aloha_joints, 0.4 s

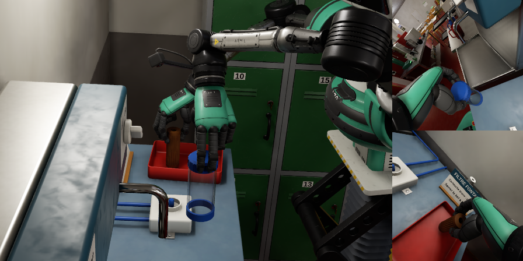R joints 63 76 -77 123 -134 53 -128, 457 -251 98, -1 0 -100, 99 14 -1, 29, tips 16 22 125, 24 66 125, 6 67 125, -10 43 56, -22 42 51. L joints 138 29 -128 104 106 -103 149, 446 197 294, 0 0 -100, 3 -100 0, 49, tips 14 -15 124, 24 -79 126, 6 -79 125, -10 -43 56, -22 -42 51. Torso joints 287. Base. Camera 614 1205 885, -13 -88 -46, -99 12 5
[2.412, 0.508, -2.226, 1.819, 1.844, -1.803, 2.599, 0.51, 0.014, -0.015, 0.124, 0.024, -0.079, 0.126, 0.006, -0.079, 0.125, -0.010, -0.043, 0.056, -0.022, -0.042, 0.051, 1.105, 1.332, -1.345, 2.150, -2.337, 0.926, -2.240, 0.30, 0.016, 0.022, 0.125, 0.024, 0.066, 0.125, 0.006, 0.067, 0.125, -0.010, 0.043, 0.056, -0.022, 0.042, 0.051, 0.287, 0.000, 0.000, 0.000]

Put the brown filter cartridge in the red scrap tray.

[2.411, 0.508, -2.226, 1.817, 1.845, -1.803, 2.599, 0.35, 0.019, -0.061, 0.108, 0.020, -0.051, 0.119, 0.007, -0.056, 0.118, -0.010, -0.043, 0.056, -0.021, -0.041, 0.052, 1.094, 1.329, -1.350, 2.145, -2.355, 0.916, -2.231, 0.15, 0.018, 0.042, 0.120, 0.023, 0.056, 0.123, 0.006, 0.059, 0.122, -0.010, 0.042, 0.056, -0.021, 0.042, 0.051, 0.287, 0.000, 0.000, 0.000]
